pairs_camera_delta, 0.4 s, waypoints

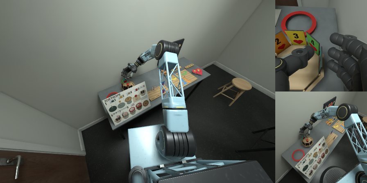R -144 -174 1067, -71 67 24, -49 -70 52, 26, tips 0 -25 176, 30 25 178, 0 24 178, -30 25 178. Camera 918, 0 -59 -80

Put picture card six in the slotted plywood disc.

position x=+84 y=-38 z=+7 rotation rx=-0.1 ry=-0.1 rz=-0.1 grip=+1 thumb thumb_x=+0 thumb_y=-1 thumb_z=-1 index index_x=+0 index_y=-1 index_z=+0 middle middle_x=+0 middle_y=+0 middle_z=+0 ring ring_x=+0 ring_y=-1 ring_z=+0
